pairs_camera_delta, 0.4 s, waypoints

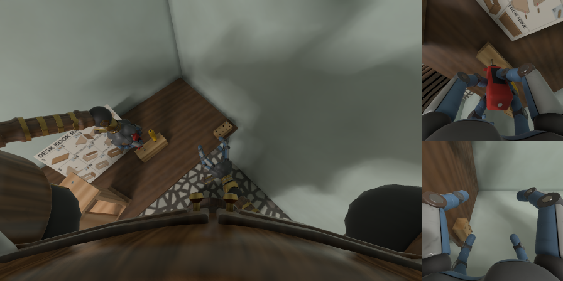R -1 42 981, -42 -82 39, 64 -57 -51, 144, tips 0 -82 179, 81 0 179, 0 82 179, -82 1 179. L -413 5 952, 6 34 94, -71 -65 28, 30, tips 0 25 175, 12 -15 170, -24 -25 175, -34 15 179. Base. Camera 1075, 0 -43 -91

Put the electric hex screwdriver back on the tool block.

R: position x=+0 y=+0 z=+0 rotation rx=+0.4 ry=-0.1 rz=-0.8 grip=-1 thumb thumb_x=+0 thumb_y=+0 thumb_z=+0 index index_x=+0 index_y=+0 index_z=+0 middle middle_x=+0 middle_y=+0 middle_z=+0 ring ring_x=+0 ring_y=+0 ring_z=+0 | L: position x=+0 y=+2 z=+4 rotation rx=+0.1 ry=+0.0 rz=+0.0 grip=-15 thumb thumb_x=+3 thumb_y=-31 thumb_z=-23 index index_x=-21 index_y=+24 index_z=-15 middle middle_x=+8 middle_y=+39 middle_z=-27 ring ring_x=+53 ring_y=-15 ring_z=-38 | base forward=+0 left=+0 turn_left=+0.0
